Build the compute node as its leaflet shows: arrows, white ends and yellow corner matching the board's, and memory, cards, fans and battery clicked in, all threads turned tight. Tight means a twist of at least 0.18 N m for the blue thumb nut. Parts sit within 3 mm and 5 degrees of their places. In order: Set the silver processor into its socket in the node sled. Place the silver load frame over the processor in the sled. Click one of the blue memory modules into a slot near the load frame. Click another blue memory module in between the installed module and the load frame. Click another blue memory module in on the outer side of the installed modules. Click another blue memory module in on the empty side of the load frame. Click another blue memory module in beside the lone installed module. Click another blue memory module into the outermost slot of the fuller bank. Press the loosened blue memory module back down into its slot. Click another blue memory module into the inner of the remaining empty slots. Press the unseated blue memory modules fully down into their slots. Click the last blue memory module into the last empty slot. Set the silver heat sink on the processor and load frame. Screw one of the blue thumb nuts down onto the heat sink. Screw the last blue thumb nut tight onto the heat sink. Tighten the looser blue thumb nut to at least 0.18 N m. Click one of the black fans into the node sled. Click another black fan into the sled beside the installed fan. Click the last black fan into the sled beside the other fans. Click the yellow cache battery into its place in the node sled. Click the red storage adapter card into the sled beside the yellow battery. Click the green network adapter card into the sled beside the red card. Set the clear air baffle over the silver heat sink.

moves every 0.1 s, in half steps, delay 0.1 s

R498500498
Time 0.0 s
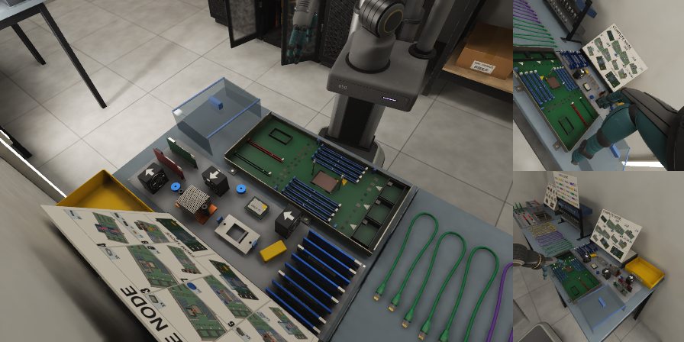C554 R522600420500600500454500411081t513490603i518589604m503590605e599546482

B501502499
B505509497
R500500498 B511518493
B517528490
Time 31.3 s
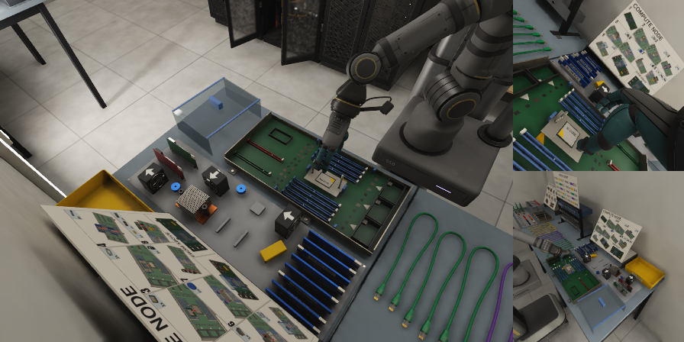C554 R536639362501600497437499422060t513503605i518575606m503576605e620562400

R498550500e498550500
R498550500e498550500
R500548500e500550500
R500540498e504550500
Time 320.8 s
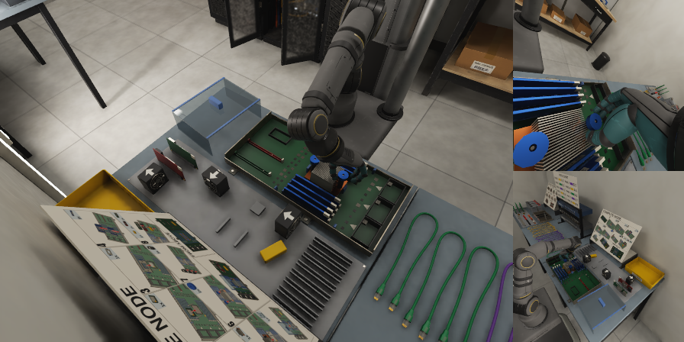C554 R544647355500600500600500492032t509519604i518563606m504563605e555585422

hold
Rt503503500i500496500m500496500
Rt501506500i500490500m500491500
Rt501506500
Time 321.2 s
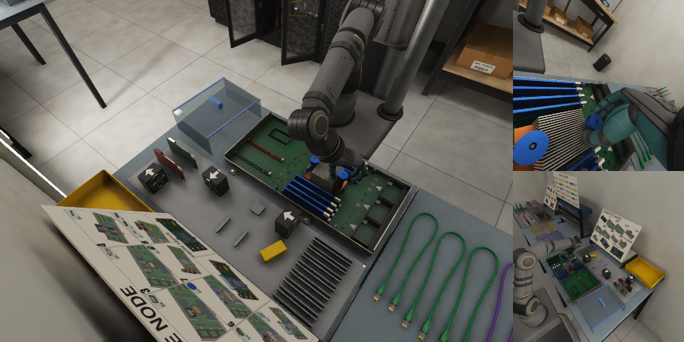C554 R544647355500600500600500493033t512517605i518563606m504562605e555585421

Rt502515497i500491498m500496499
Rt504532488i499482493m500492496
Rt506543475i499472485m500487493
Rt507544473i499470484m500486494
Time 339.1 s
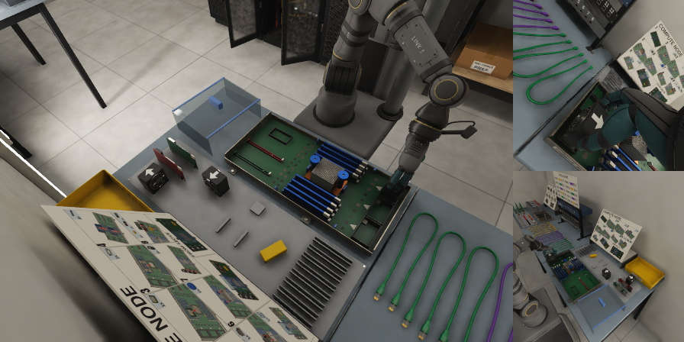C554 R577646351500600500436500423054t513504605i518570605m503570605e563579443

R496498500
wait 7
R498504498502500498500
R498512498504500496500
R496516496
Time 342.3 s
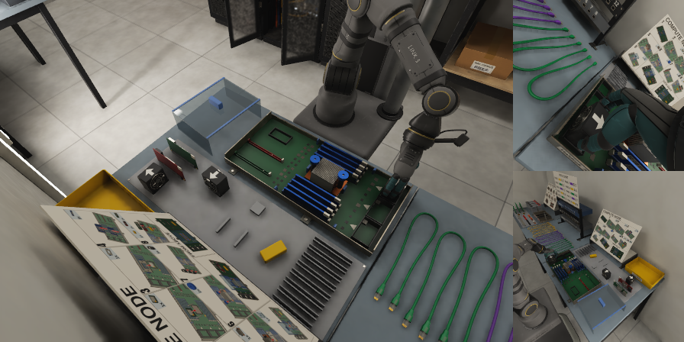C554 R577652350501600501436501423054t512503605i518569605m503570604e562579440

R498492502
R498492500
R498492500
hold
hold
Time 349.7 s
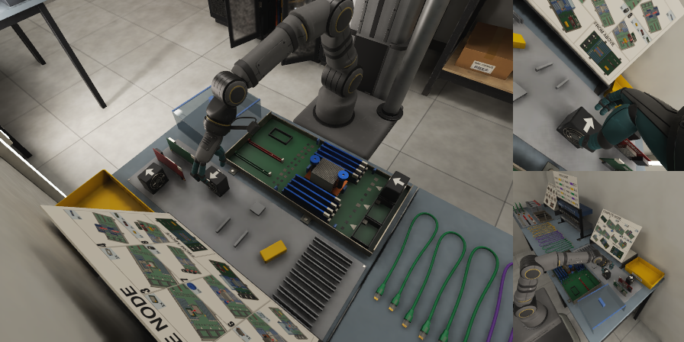C554 R462647361500600500432500427052t513507605i518571605m503572605e538585431

R498536500500498500500
R498524500
hold
hold
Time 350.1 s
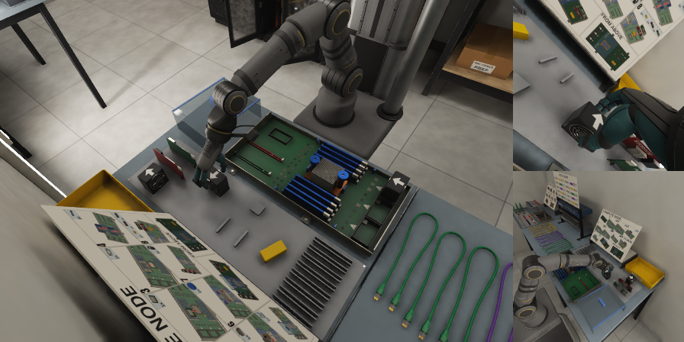C554 R462653361500600500433500426052t513507605i518571605m503572605e536586430

hold
Rt500502500i500497500m500497500
Rt500504500i500495500m500495500
Rm500495500
Rt500503500i500495500m500495500
Rt500503500i500495500m500495500
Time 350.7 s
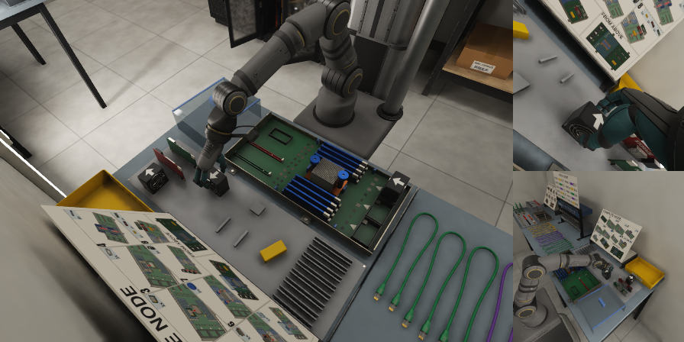C554 R462653361500600500433500426045t513510605i518567605m503568605e536586430

Rt500504500i500495500m500495500
Rt500504500i500495500m500495500
Rt500505500i500495500m500495500
Rt500501500i500499500m500499500
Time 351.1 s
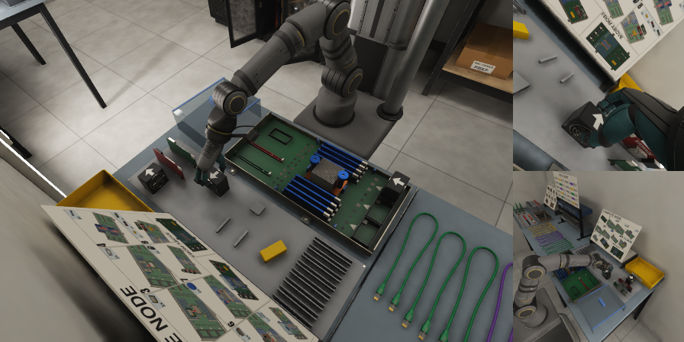C554 R462653361500600500433500426036t513513605i518562606m503562605e536586430

Rt501514497i499492498m500496499
Rt502526493i499484495m500493497
Rt503534488i499478493m500489496
hold
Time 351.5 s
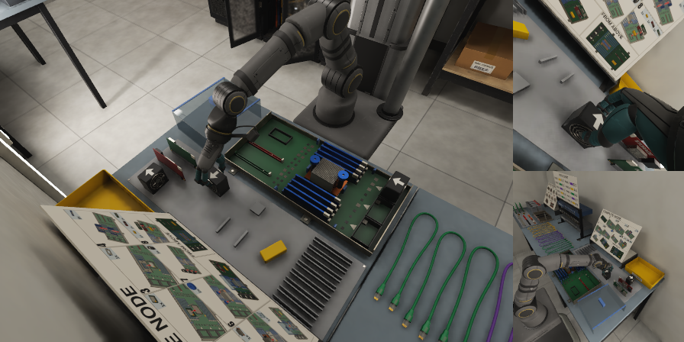C554 R462653361500600500433500426032t513515605i517560605m503561605e536586430

Rt503533488i500477492m501487496
Rt502533488
hold
hold
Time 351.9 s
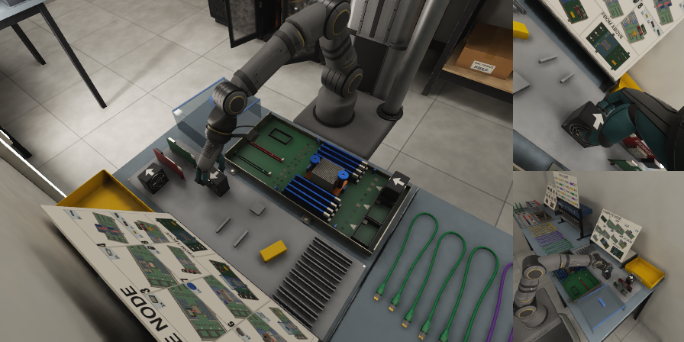C554 R462653361500600500433500426032t513516605i519560605m504561605e536586430

hold
hold
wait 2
R500492500
R500484500
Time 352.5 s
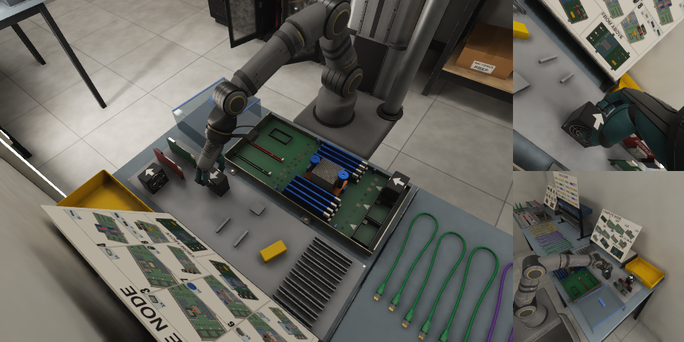C554 R462653361500600500433500426032t512516605i519560605m504561605e536586430

R500484500t505533488
hold
R498496500
hold
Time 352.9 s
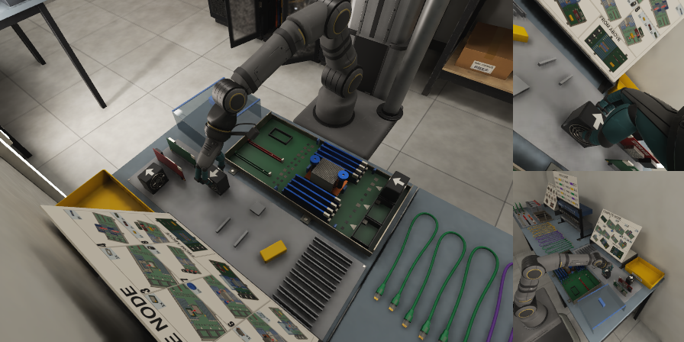C554 R462651361500600500433500426032t513516605i519560605m504561605e537585430

hold
R500498500
R500492500e498492504
R500482500e498482504
R500468502e498468502
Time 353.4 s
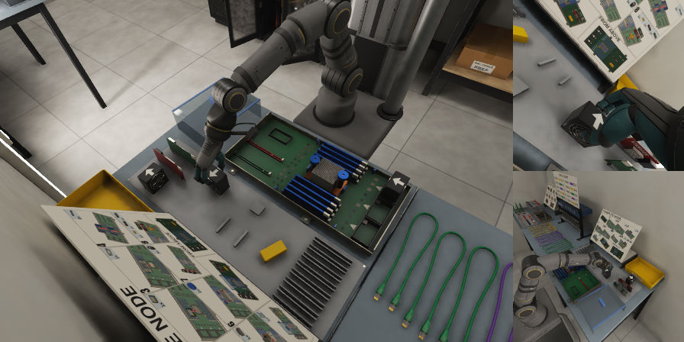C554 R462650361500600500433500426032t514516605i519560605m504560605e536585430

R500456502e500458500
R500444500e502450502
R498436500e502448502
R498440500e502448502
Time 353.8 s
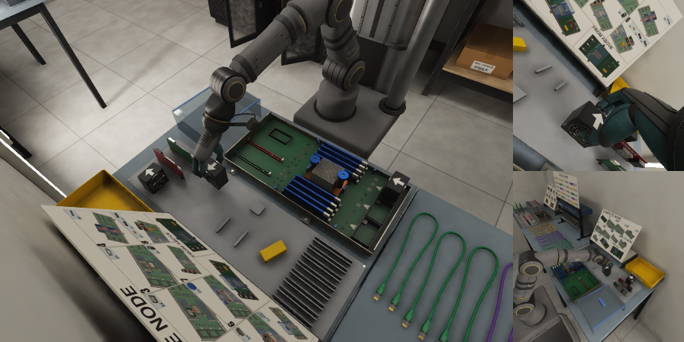C554 R462642361500600500433500426032t514516605i519560605m504560605e536579431

R498446500e502450500
R500450500e500450500
R500448500e500450500
R500450500e500450502
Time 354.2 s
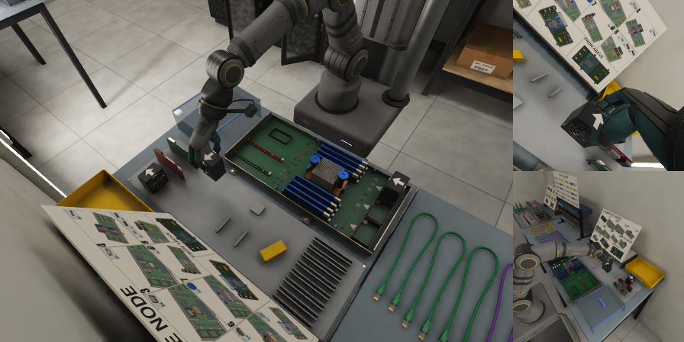C554 R462632361500600500433500426032t514516605i519560605m504560605e537569431

R500450500e500450500
R500450500e500450500
R500448500e500450500
R498450500e500450500
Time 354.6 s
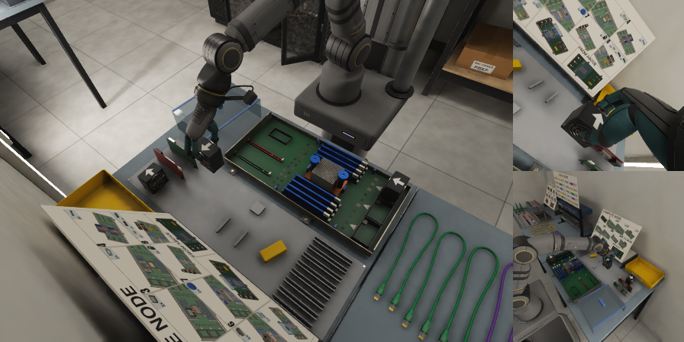C554 R462623361500600500433500426032t514516605i519560605m504560605e537560431

R498448500e500450500
R498452500e500450500
R500450500e500450500
R500450502e500450500
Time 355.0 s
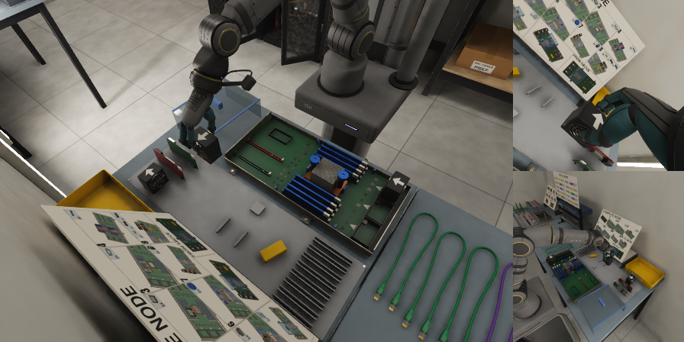C554 R462614361500600500433500426032t514516605i519560605m504560605e537552431

R500452500e500450500
R500460500e498450498
R500474500e498462498
hold
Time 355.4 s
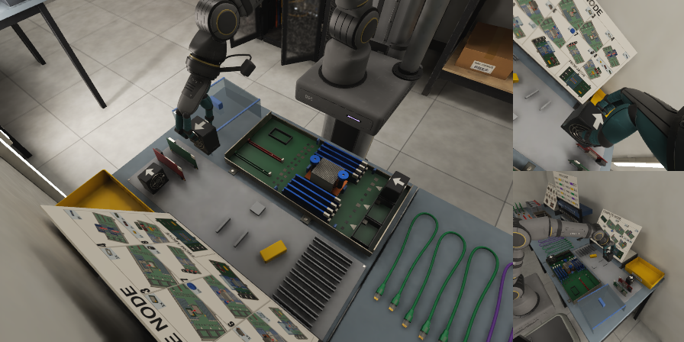C554 R462606361500600500433500426032t514516605i519560605m504560605e536543431

hold
hold
R498496500
hold
hold
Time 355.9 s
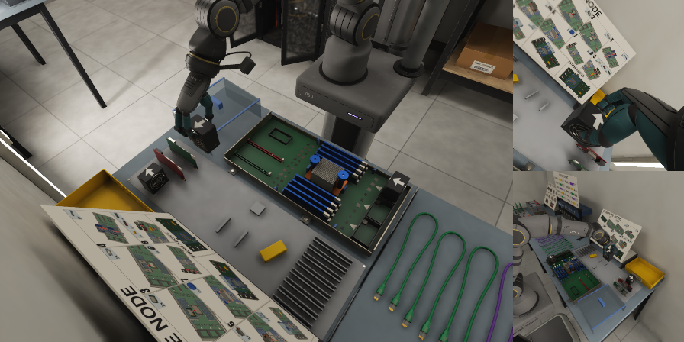C554 R462606361500600500433500426032t514516605i519560605m504560605e536540431

R520502496500508500500
R543508491500520500500
R581518483500534500500
R608524476502546500500
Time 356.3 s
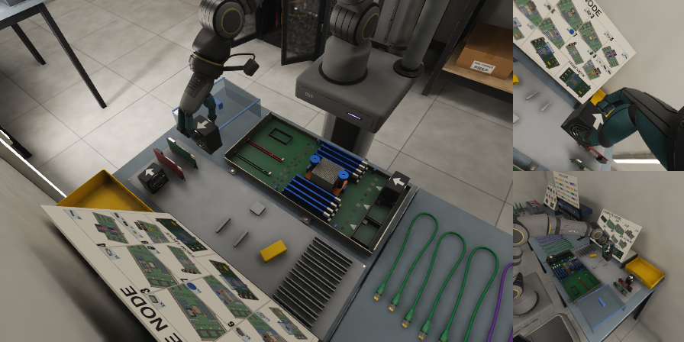C554 R465606361500600500430500429032t514516605i519560605m504560605e539539431

R628528471502552502500
R633528469500556502500
R636530470500558502500
R635530468498560500500
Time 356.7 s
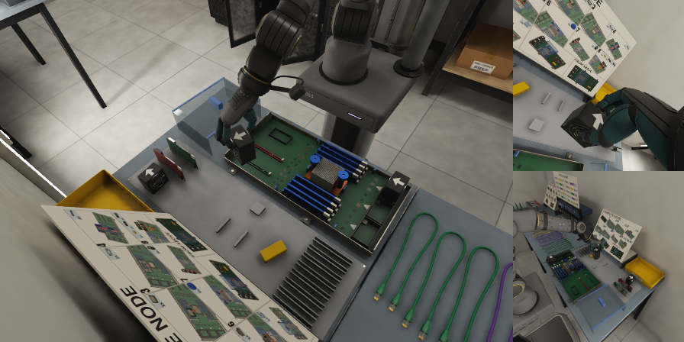C554 R486611356500600501412500452032t514516605i519560605m504560605e550537430

R635530468500560500500
R635530468500560500500
R636530470500558500500t505534488m500487495
R636532470500558500500
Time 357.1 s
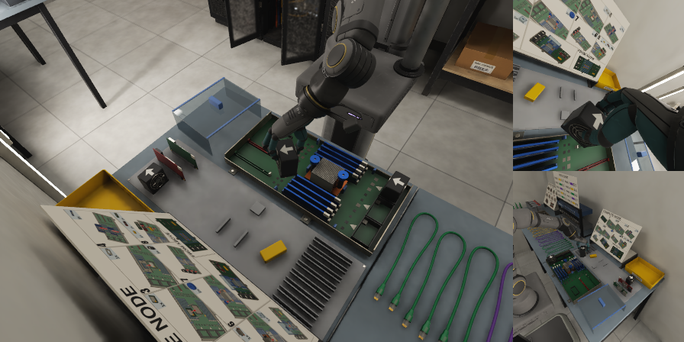C554 R510617350500600501401500487032t514516605i519560605m504560605e556538425

R636532470500558500500
R636532470500558500500
R636532470500558500500
R634532471500558498500
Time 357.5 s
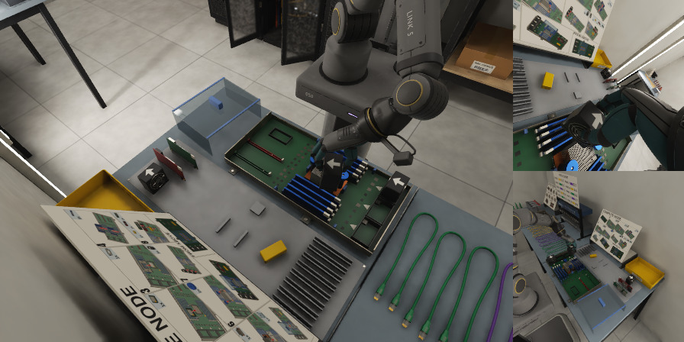C554 R535623344499600500403499523032t516515605i519560605m504560605e563544413

R628538471500556498500
R616548475500550498500t501534488m500488496
R589568482500538500500
R557582487500526500500
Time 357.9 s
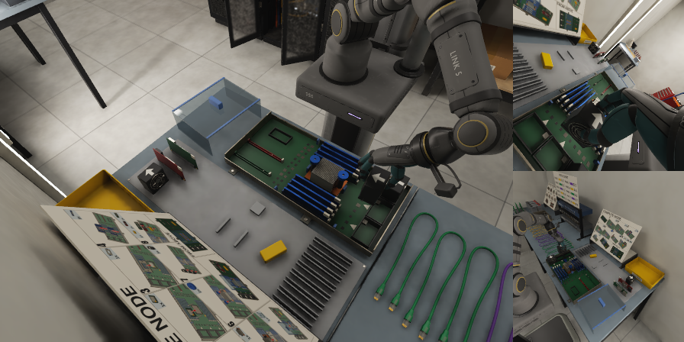C554 R558630339500600500416499554032t516515605i519560605m504560605e571557400

R528580495
R508564499
R500536500
R496516500
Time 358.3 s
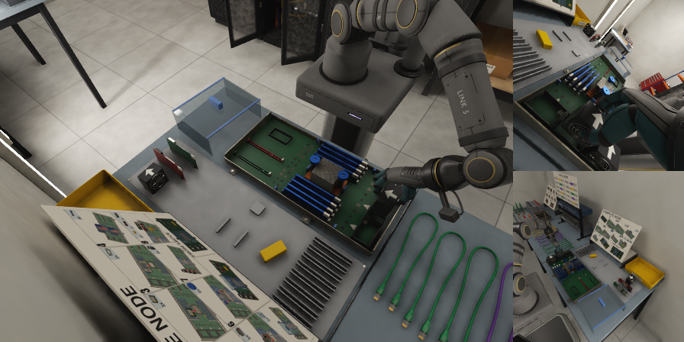C554 R566643337499600501423499564032t515516605i519560605m504560605e574567394

hold
hold
hold
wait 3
R498496502
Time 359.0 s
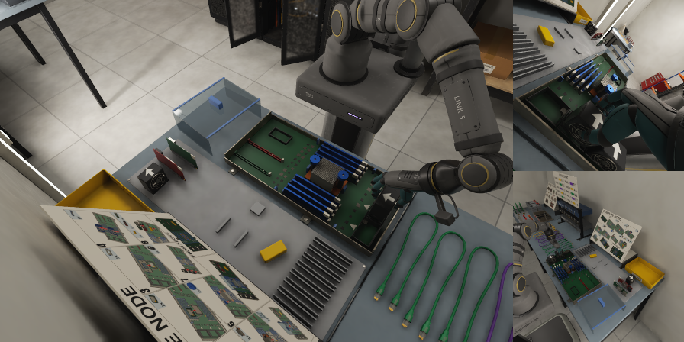C554 R566646337500600501423499564032t515516605i519560605m504560605e574568393

hold
hold
R498498500
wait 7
R498504502
R498510502498500498500
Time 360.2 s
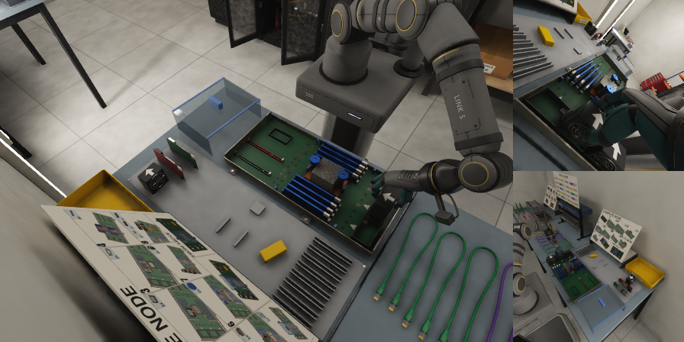C554 R566646337500600501423499564032t515516605i519560605m504560605e574568393

R498514502
R500512502
hold
R498504500
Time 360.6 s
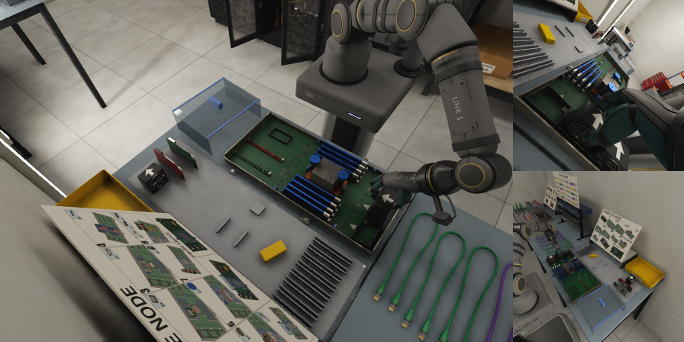C554 R566648338500600500423501564032t514516605i519560605m504560605e574568393

R498500500
hold
hold
hold
hold
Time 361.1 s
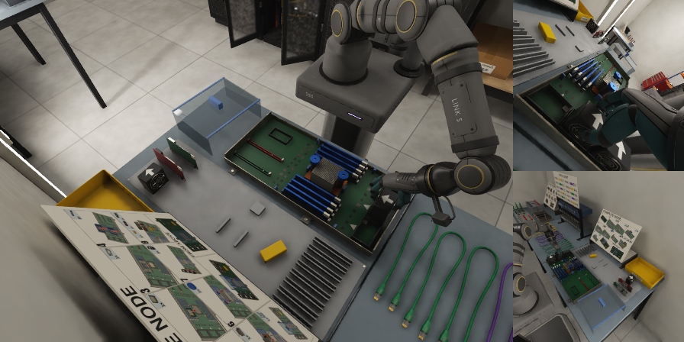C554 R566648337500600500423500564032t514516605i519560605m504560605e575568393

Rt501534488
hold
hold
R498508500
R498516500
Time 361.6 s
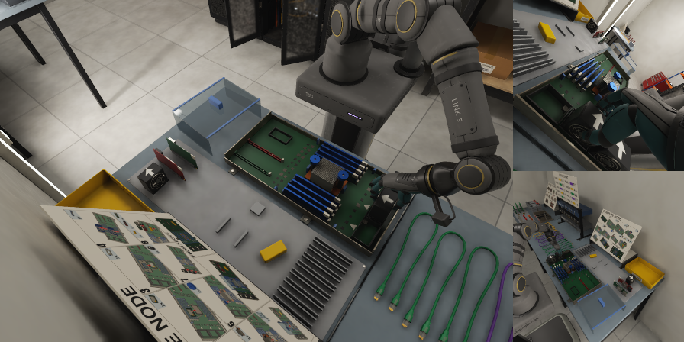C554 R566648337500600500423500564032t513516605i519560605m504560605e575568393

R498524500
R498524500
R498522500
R498526502
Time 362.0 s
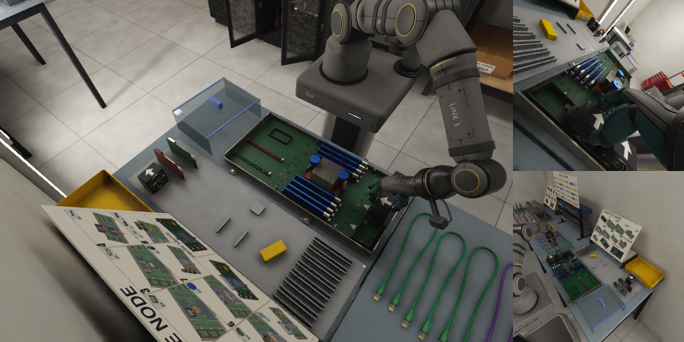C554 R566651337500600499423501564032t513516605i519559605m504560605e575570392

R498526500
hold
R500514500
R500506500
R500498500
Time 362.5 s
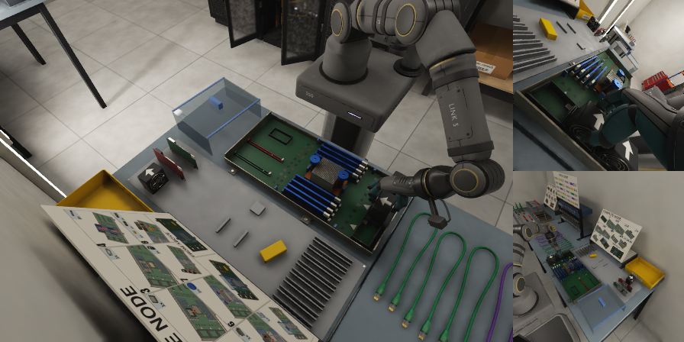C554 R566652338500600499423501564032t513515605i519559605m504560604e575570392

R500492500
R500492500
R498492500
R498492500500498500500
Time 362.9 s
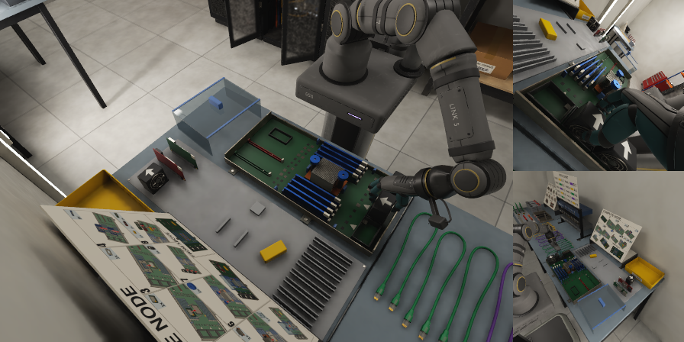C554 R566651338500600500423500564032t513515605i519559605m504560605e575570392

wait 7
R498494500t502528492i498482495m500490497
Rt501511498i499493499m500496499
Rt500499500i501500500m500501500
Rt500499500i501501500
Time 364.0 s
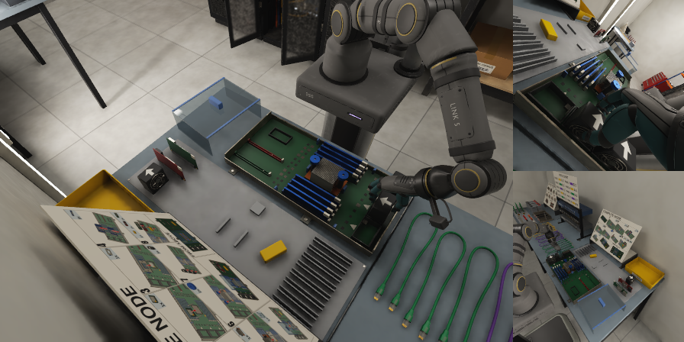C554 R566651337500600500423500563033t513515605i519560606m504561606e575570392

Rt500499500i500501500m500502500
Rt500498500i500502500m500502500
Rt500495500i500505500m500505500
Rt500492499i499511499m500509499
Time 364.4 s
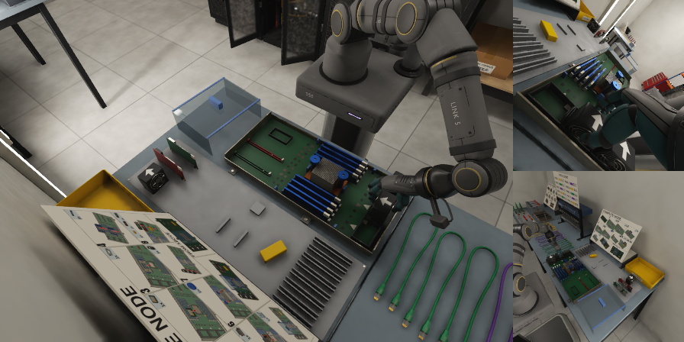C554 R566650337500600500422500563038t513512605i519563606m504563606e575569393

Rt500494500i499508500
Rt500498500
Ri499501500
hold
R498498502
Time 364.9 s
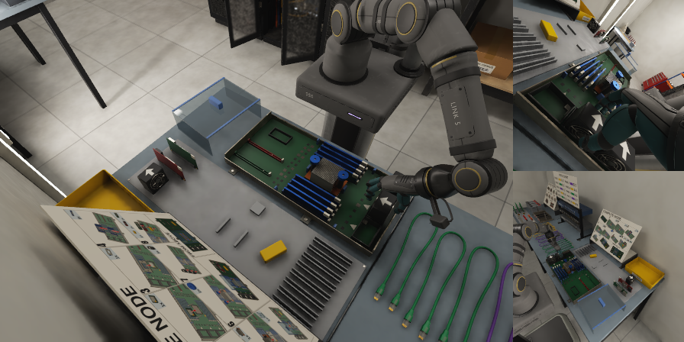C554 R566650337500600500422500563053t512507605i518572605m504572605e575569393

R498482502
R496462500
R484438504
R466428506
R427444514498500502500
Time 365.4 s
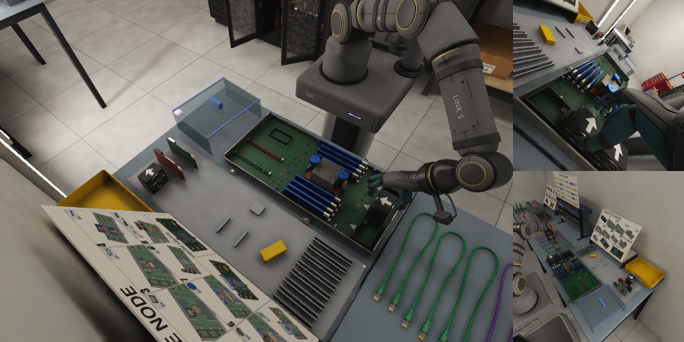C554 R565645338500600500422500563052t512507605i518572605m504572605e574567394

R390472521496500502500
R364496528494500505500
R356502529494500505500e450464520
R356504529494500505500e450472518
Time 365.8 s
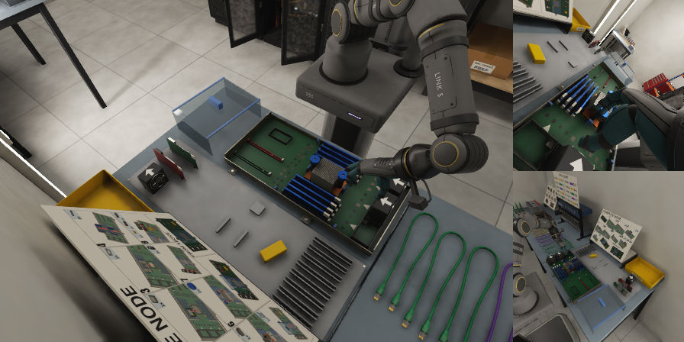C554 R549638341499600498422501563052t512507605i518572605m504572605e568558398

R356504529494500505500
R356504529494500505500
R354504529494500505500
R354504529494498505500
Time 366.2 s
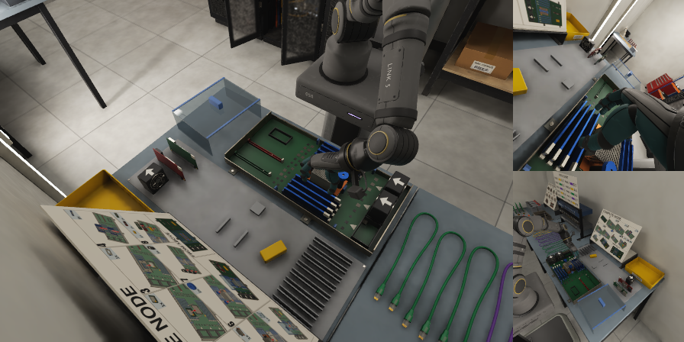C554 R523639346496600494422501563052t512507605i518572605m504572605e560554401

R354504529494498505500
R356504529494498505500
R356502529495500507500
R356502529493500507500
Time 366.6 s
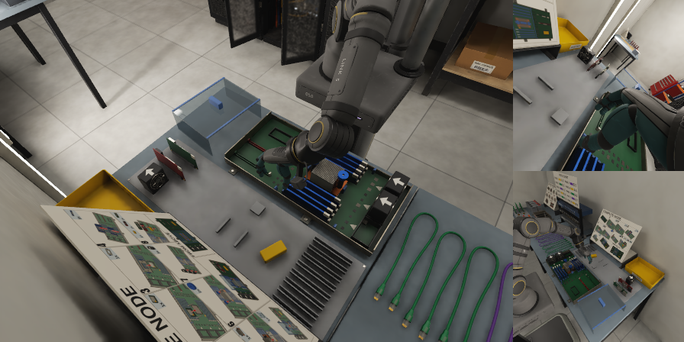C554 R501640350494600492422501562052t512507605i518572605m504572605e551554402

R356504529
R356504529493498505500
R356504529494498505500
R356504529493498505500
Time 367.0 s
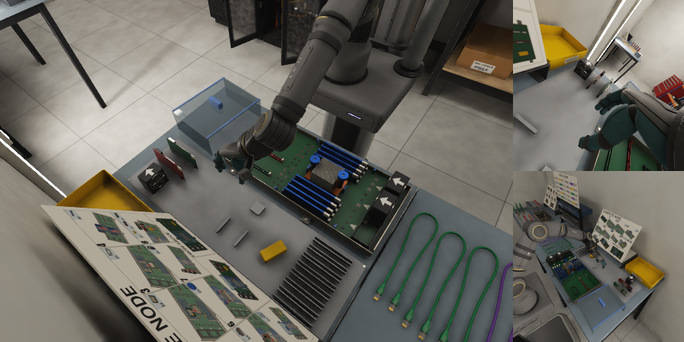C554 R472641356491599488422500562052t512507605i518572605m504572605e541558401

R356504529494500505500
R356504529493500505500
R358504528493500507500
R360504528
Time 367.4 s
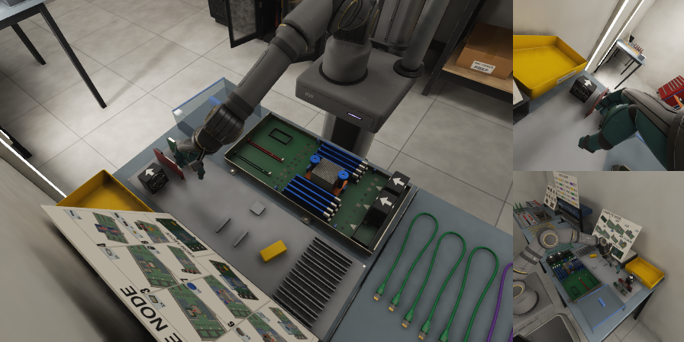C554 R446642361489598485421501562052t512507605i518572605m504572605e528566401

R368506525494498505500
R398514520494498505500
R433522512
R470520503
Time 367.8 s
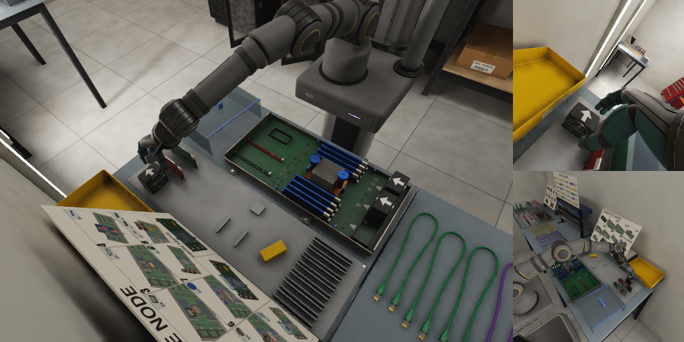C554 R423643366486597482421500561052t512507605i518572605m504572605e514580405

hold
R498502500
hold
hold
